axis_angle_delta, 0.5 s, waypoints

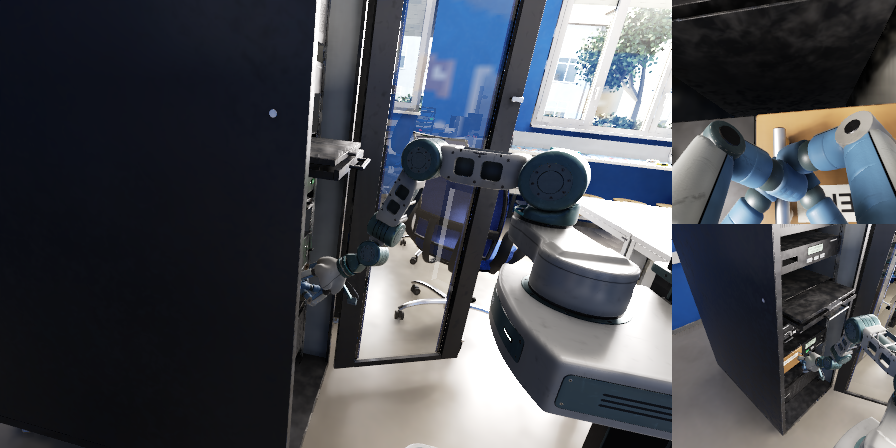R 613 -321 613, 77 -9 -63, 54 61 58, 0, tips 0 9 128, 6 0 141, 0 11 148, -6 0 141. Camera 365 597 1155, 16 -93 -32, -97 -20 10

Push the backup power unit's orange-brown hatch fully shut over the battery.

position: 0.9 -0.1 0.0; rotation: 0.54 -0.21 -0.82 0.2; thumb: 0.0 -3.0 2.8; index: -1.9 0.0 -12.4; middle: 0.0 -2.7 -12.9; ring: 1.5 0.0 -13.0
